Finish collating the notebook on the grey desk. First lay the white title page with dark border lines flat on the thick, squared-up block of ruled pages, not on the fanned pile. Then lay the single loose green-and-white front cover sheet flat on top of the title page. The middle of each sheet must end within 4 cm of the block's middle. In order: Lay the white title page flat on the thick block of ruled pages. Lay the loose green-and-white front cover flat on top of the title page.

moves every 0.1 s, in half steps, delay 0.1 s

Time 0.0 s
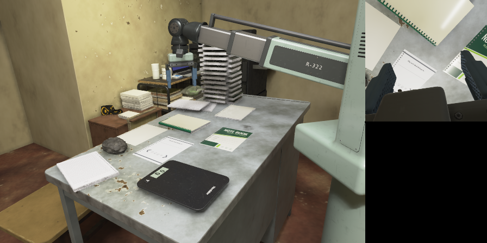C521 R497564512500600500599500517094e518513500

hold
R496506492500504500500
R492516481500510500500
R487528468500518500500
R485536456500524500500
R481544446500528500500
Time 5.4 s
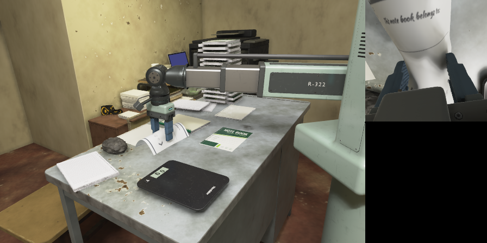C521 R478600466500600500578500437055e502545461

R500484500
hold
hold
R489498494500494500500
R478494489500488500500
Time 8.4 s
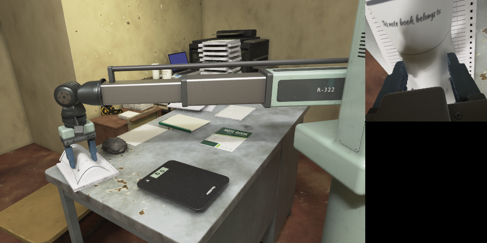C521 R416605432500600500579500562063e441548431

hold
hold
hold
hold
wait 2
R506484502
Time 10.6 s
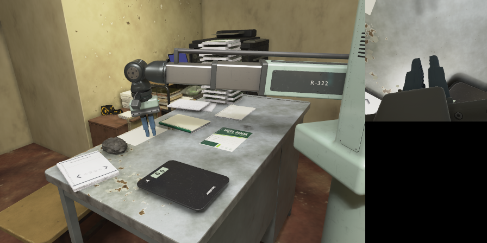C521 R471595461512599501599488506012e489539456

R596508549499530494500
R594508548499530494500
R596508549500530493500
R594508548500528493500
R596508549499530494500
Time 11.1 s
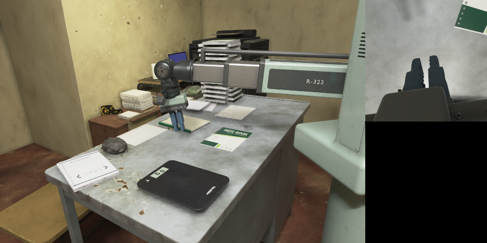C521 R496597473517598496596483479012e510542468

R595508546498530493500
R595508546498530493500
R588508543499526494500
R578508539499524494500
R565506534498522496500
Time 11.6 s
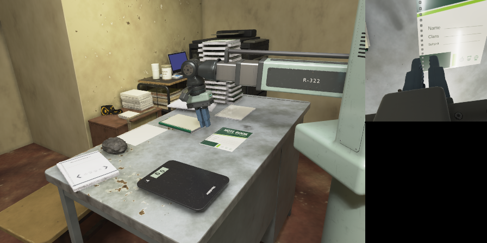C521 R521599486520597489586477455012e532544481

R550504527498516496500
R536504519500510497500
R520502510501506498500
hold
hold
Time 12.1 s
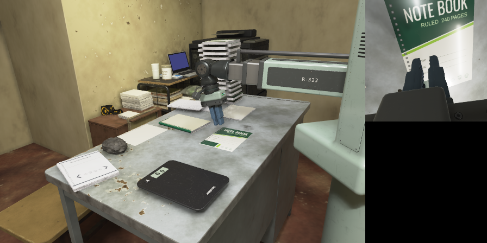C521 R533600492521597485579474444012e543546488

hold
R500516500
R498532499
R498542499
R500544500
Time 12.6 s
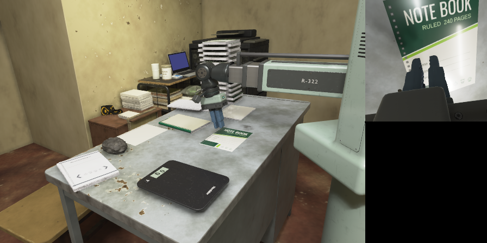C521 R533605492521597485579474444012e543548488

R500538500
R503530500
R520516503
R544508505
R567508510
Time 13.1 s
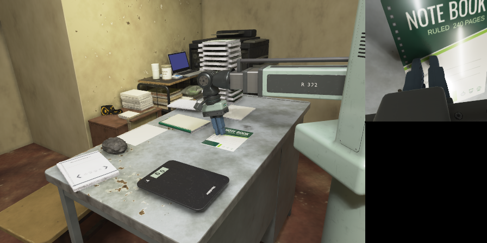C521 R536611493521597485579475444012e544555488

R582508517
R597508528
R602508541
R592508561
R580508577500500500500
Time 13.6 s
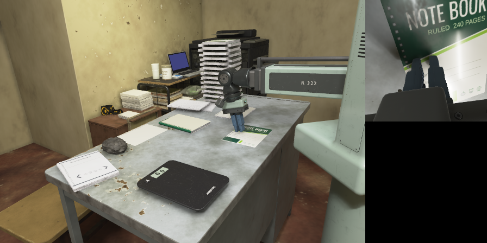C521 R558611500520597485579475444011e564555492

R571508588503498502500
R567508590506496505500
R566510592508494509500
R566510592509492512500
R569510592510492513500
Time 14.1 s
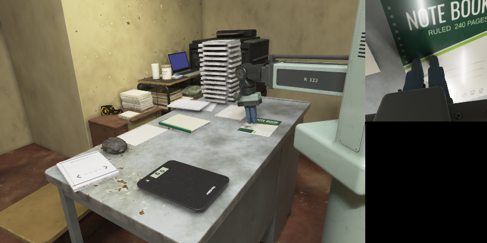C521 R576612523514598489582482445011e581554508

R571508588510490513500
R578508583509486512500
R582508577508482509500
R589508572505476506500
R592506567504474505500
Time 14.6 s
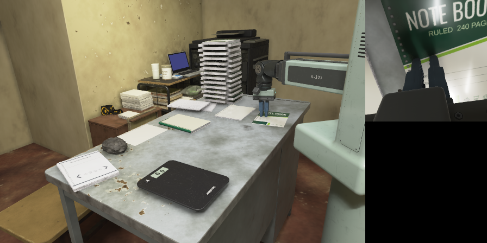C521 R595612544503600498589496455012e601554521

R597506560502472504500
R598506553503470502500
R594506548502470501500
R584506541501472498500
R569506532501476498500
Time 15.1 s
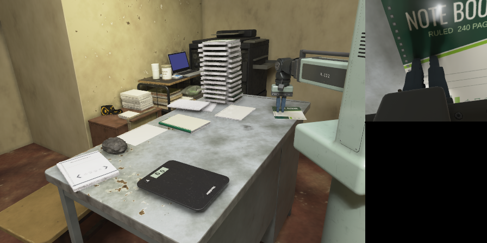C521 R619612558499600500598501479012e622554533

R555506524500480500500
R532506511
R512506504
R503506500501498498500
hold
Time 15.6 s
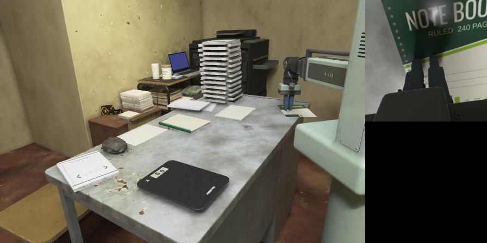C521 R628612562500600500600500490012e632554538

hold
R503490500
R506476499499500504518
R516470495501500516500
R527474490502500527500
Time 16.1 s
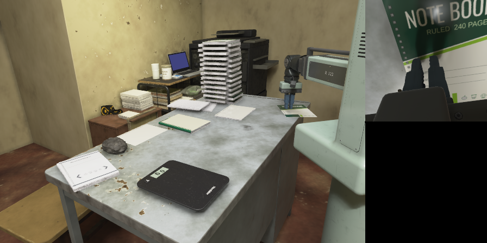C521 R629609562497600500600503491013e632552537

R535480486505500534500
R538486486504500535500
R541488486502500537500
R538492486502500537500
R538492486504500535500
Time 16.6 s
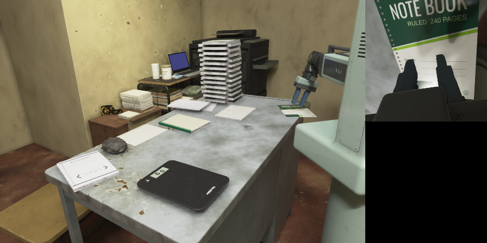C521 R639605559467594503594533492030e653550533

R537492488504500535500
R540494487504500535500
R540498487504500535500
R537500488502500537500
R537504488502500537500
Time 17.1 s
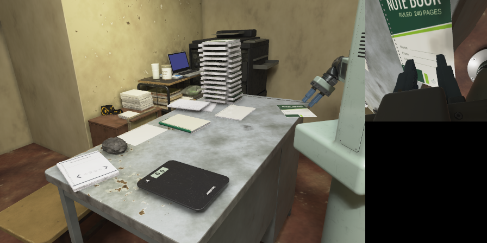C521 R649603555438578506578562493030e675556528

R531510488503500532500
R524514491502500527500
R515510494501500518500
hold
hold
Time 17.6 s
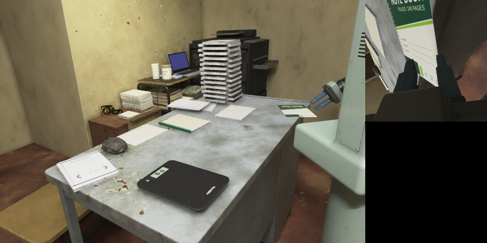C521 R655605553421561508560580495030e690567526

hold
R501518498501500506500
R500534500500500513500
R486536502500500513500
R470528503500500510500
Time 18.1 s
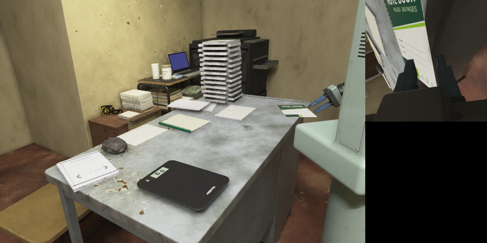C521 R655610553418556508556583495030e692571526

R463514502501500506500
R468506503500500503471
R480494500
R494488501
R502480501
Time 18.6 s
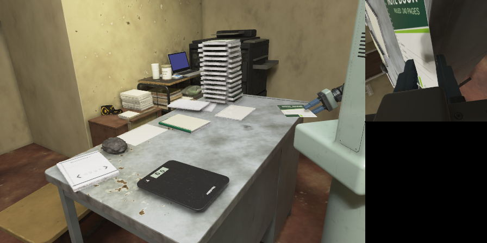C521 R648612553415553508553585495030e687576527

R503476500
R504472498
R503472500
R500470500
R498474499
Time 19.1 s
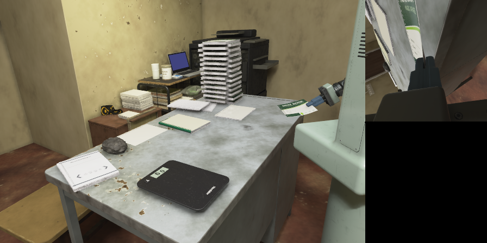C521 R649605553416553508553585495002e687571526

R498484499
hold
hold
hold
R492484504
R480468507
